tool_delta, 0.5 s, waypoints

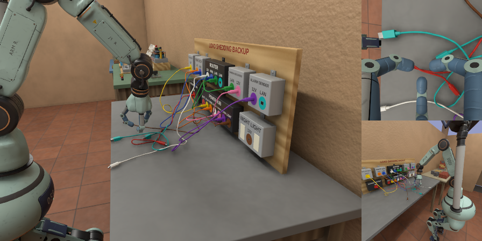R -184 361 895, -20 95 22, 97 22 -10, 27, tips 0 -22 133, 18 11 133, -19 11 132. Base. Camera 424, -1 35 93, 100 4 0

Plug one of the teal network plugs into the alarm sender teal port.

R527471512536467461500t500499500i500500500m500500500 B500500500
